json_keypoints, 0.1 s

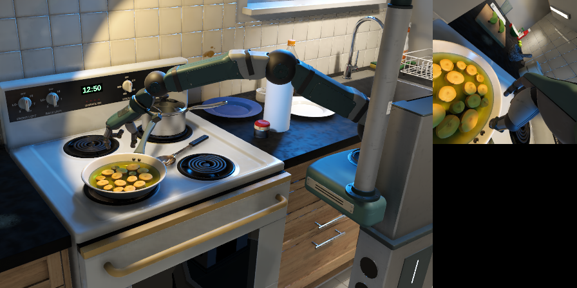R 519 615 113, 21 -7 -97, 35 94 1, 39, tips 15 10 125, 15 85 126, 7 43 74. Base. Camera -722 1067 725, 76 -49 -42, -53 -85 4
{"arm": {"points": [493.6, 624.3, 229.8, 509.1, 588.0, 112.8, 529.5, 642.9, 113.1], "thumb": [14.8, 10.4, 124.8], "index": [15.1, 84.5, 125.8], "middle": [6.6, 43.2, 73.7]}, "base": [0.0, 0.0, 0.000]}

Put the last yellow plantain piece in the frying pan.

{"arm": {"points": [500.0, 580.6, 266.9, 501.4, 541.8, 148.1, 533.7, 604.1, 148.9], "thumb": [14.8, 2.1, 124.5], "index": [15.2, 91.7, 125.5], "middle": [6.5, 43.5, 73.4]}, "base": [-0.1, 0.0, 0.000]}
